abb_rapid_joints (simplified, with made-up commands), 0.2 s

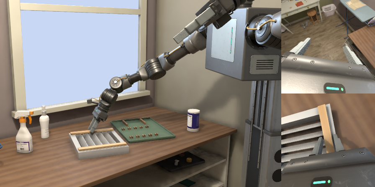R joints 42 37 -45 40 -39 -14 -129, 657 -478 55, 50 8 -86, 16 -99 0, 35. L joints 13 107 15 130 -65 -8 -56, 474 496 610, 79 7 -61, -9 -97 -23, 110. Torso joints 839. Base. Camera 742 1266 630, -20 -96 -21, -98 20 1
T_ROB_R: MoveAbsJ [42.3,36.7,-44.6,39.9,-38.7,-13.7,-128.6], v10, fine, tool0;
T_ROB_R: g_MoveTo 34.5;
T_ROB_L: MoveAbsJ [13.5,107.5,15.2,130.3,-65.2,-7.9,-56.0], v10, fine, tool0;
T_ROB_L: g_MoveTo 110.0;
Set_torso [839.4];
Set_base [0.0,0.0,0.0];

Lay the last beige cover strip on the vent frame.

T_ROB_R: MoveAbsJ [42.2,36.8,-44.5,40.4,-38.9,-13.9,-128.4], v10, fine, tool0;
T_ROB_R: g_MoveTo 39.5;
